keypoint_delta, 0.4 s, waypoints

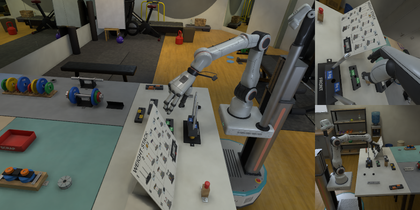R 136 614 913, -8 98 17, -77 5 -64, 69, tips 26 54 177, 30 147 177, 6 142 178, -14 53 84, -30 54 77. Base. Camera 807, 1 56 83, 100 -3 0

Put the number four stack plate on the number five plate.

R453536509464488534525507489t499499500i501499500m501500500r500500499l501500501 B500500500
